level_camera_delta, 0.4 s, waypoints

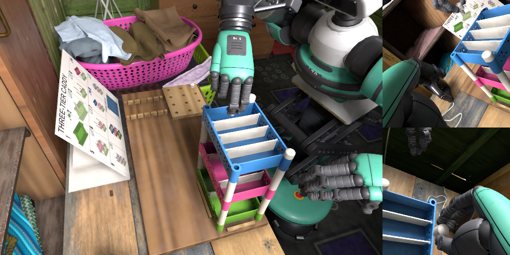R 102 343 406, 0 100 -1, -5 -1 -100, 12, tips 15 34 124, 24 61 125, 6 61 125, -10 42 56, -22 41 51. L 267 392 232, -24 97 8, 92 25 -31, 96, tips 15 12 123, 21 -106 124, 4 -106 125, -12 -107 122, -28 -104 102. Base. Camera 752, 3 72 70, 100 -4 0

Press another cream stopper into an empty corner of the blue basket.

R508515414499500501489t502520492i498489496m500490496r500500500l500500500 L500500500500500500500 B500500500
